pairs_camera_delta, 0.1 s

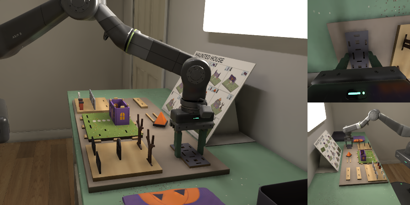R 99 138 801, -5 96 26, -95 4 -31, 59. Base. Camera 366, 4 -96 -26

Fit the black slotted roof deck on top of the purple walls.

position x=+2 y=-30 z=-8 rotation rx=+0.0 ry=+0.0 rz=-0.1 grip=-10
